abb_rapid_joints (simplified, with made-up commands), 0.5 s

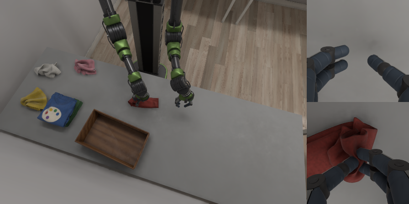R joints -36 31 49 10 -70 132, 523 74 847, -6 -44 -89, -12 -89 45, 0, tips 0 -7 145, 12 6 147, -12 7 148. L joints 15 5 94 -36 -81 -100, 519 401 906, 18 -1 -98, -3 100 -1, 26, tips 0 22 146, 12 -21 147, -12 -21 147. Torso joints 738. Base. Camera 870 273 1835, -33 -7 -94, -23 97 1
T_ROB_R: MoveAbsJ [-36.5,30.7,49.1,10.2,-70.5,131.6], v10, fine, tool0;
T_ROB_R: g_MoveTo 0.0;
T_ROB_R: Set_thumb [0.0,-6.9,145.5];
T_ROB_R: Set_index [11.5,6.2,147.4];
T_ROB_R: Set_middle [-11.5,6.6,147.5];
T_ROB_L: MoveAbsJ [15.4,4.9,94.5,-36.2,-81.1,-100.1], v10, fine, tool0;
T_ROB_L: g_MoveTo 26.4;
T_ROB_L: Set_thumb [0.0,22.5,145.5];
T_ROB_L: Set_index [11.5,-20.6,146.8];
T_ROB_L: Set_middle [-11.5,-21.4,146.6];
Set_torso [737.8];
Set_base [0.0,0.0,0.0];

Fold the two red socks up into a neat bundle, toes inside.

T_ROB_R: MoveAbsJ [-36.9,33.3,43.7,10.2,-68.2,129.1], v50, fine, tool0;
T_ROB_R: Set_thumb [0.0,20.4,128.3];
T_ROB_R: Set_index [11.5,-16.0,134.9];
T_ROB_R: Set_middle [-11.5,-15.8,135.1];
T_ROB_L: g_MoveTo 26.1;
T_ROB_L: Set_thumb [0.0,23.0,145.8];
T_ROB_L: Set_index [11.5,-20.9,146.9];
T_ROB_L: Set_middle [-11.5,-21.0,146.5];
